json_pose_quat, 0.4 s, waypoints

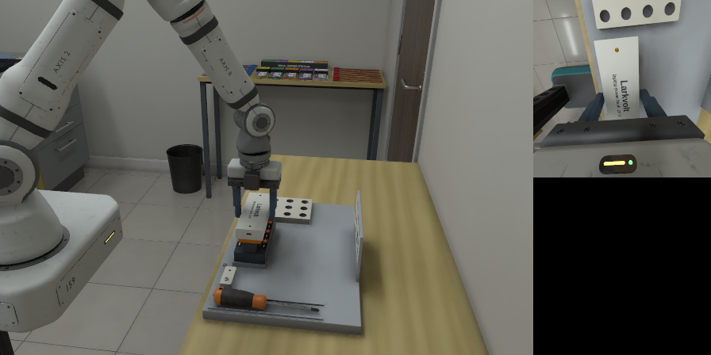R 449 261 914, 0 0 -100, 100 1 0, 67. Base. Camera 613 -664 1440, -13 90 -42, 99 15 0
{"arm": {"position": [0.449, 0.261, 0.914], "rotation": [0.000, 0.705, 0.709, 0.001], "gripper": 0.067}, "base": [0.000, 0.000, 0.000]}

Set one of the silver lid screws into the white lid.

{"arm": {"position": [0.449, 0.261, 0.918], "rotation": [0.002, 0.706, 0.709, 0.000], "gripper": 0.069}}
